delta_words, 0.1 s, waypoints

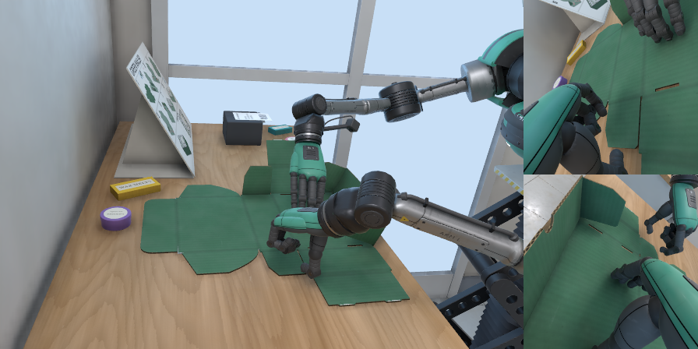R 143 439 835, -1 100 -3, 2 -3 -100, 96, tips 15 -12 122, 21 105 125, 4 107 125, -12 107 121, -28 104 103. L 84 435 615, -20 98 2, 64 14 -75, 30, tips 16 -15 107, 16 -78 108, 6 -44 74, -10 -40 66, -21 -39 60. Base. Camera 454, 3 41 91, 100 -8 0

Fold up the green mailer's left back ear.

R right 3 down 21 tipaway 2 tipright 1t500504501i500501499m500502502r500500500l500501500 L left 16 down 16 tipnear 2 ccw 1 tipright 2 open 1t500500500i500499500m500500500r500500500l500500500 B500500500
